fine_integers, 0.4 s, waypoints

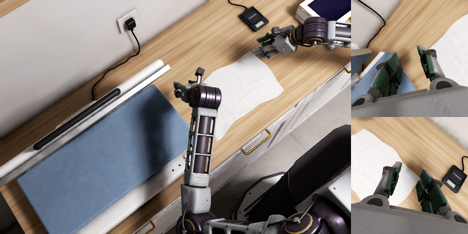R 614 -186 137, 55 35 -76, 48 -88 -5, 45. L 662 152 143, 61 -9 -78, -41 -88 -23, 45. Camera 164 512 1377, 32 -20 -93, -61 -79 -4
61414,-18603,13717,-26788,-6573,-9608,4501,66227,15185,14250,-28015,7342,-9999,4533

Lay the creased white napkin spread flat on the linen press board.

63493,-20073,8921,-27643,-5495,-10061,4502,65162,11401,9628,-29691,3498,-10716,4534
